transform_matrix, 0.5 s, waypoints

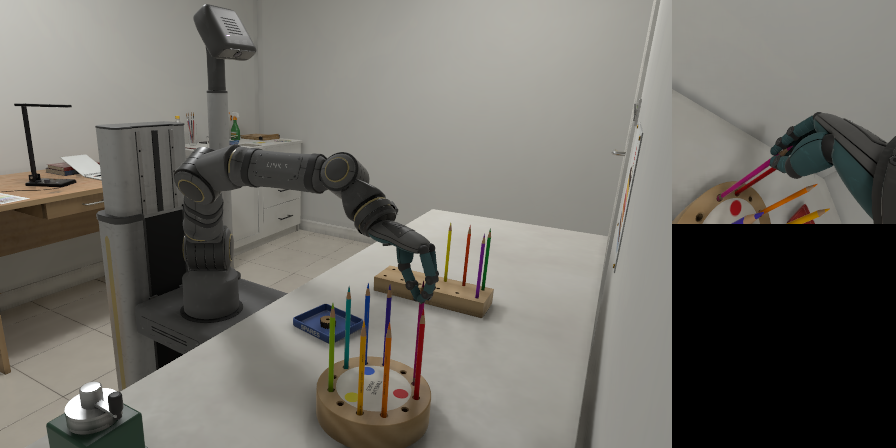R 650 -131 968, 29 -9 -95, 91 -28 31, 0, tips 13 33 104, 20 44 105, 5 47 105. Base. Camera 891 -728 1252, -52 80 -28, 83 55 3
matrix: 0.292 0.910 0.295 0.650 0.956 -0.279 -0.085 -0.131 0.005 0.307 -0.952 0.968; gripper: 0.000; thumb: 0.013 0.033 0.104; index: 0.020 0.044 0.105; middle: 0.005 0.047 0.105
base: 0.000 0.000 0.000

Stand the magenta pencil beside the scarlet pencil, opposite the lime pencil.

matrix: 0.292 0.910 0.295 0.650 0.956 -0.279 -0.085 -0.134 0.005 0.307 -0.952 0.941; thumb: 0.013 0.036 0.103; index: 0.019 0.043 0.104; middle: 0.005 0.044 0.104
